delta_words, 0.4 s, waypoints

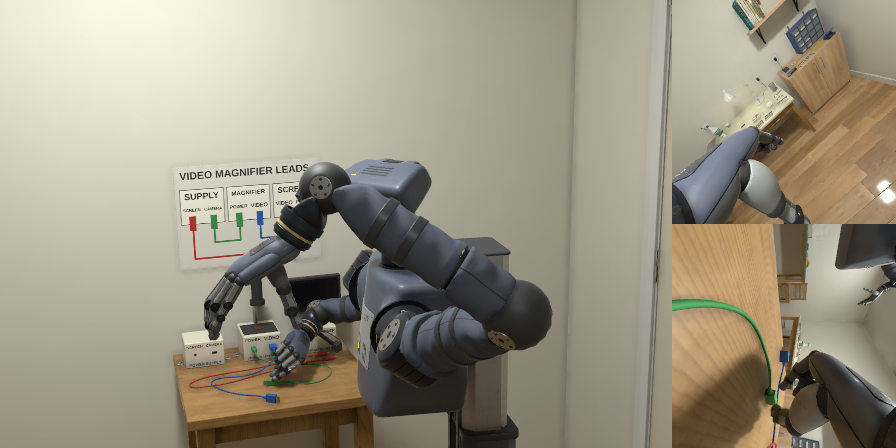R -187 853 2060, -75 62 -23, 20 -12 -97, 11, tips 15 28 124, 15 66 125, 7 43 74, -10 40 66, -22 39 60. L -127 391 1136, 0 100 0, 99 0 12, 96, tips 15 12 123, 21 -106 124, 4 -106 125, -13 -107 122, -28 -104 102. Base. Camera 880, -1 21 98, 100 3 0

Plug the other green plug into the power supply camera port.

R left 1 down 15 tipaway 0 open 1t500500500i500500500m500500500r500500500l500500500 L right 0 B500500500
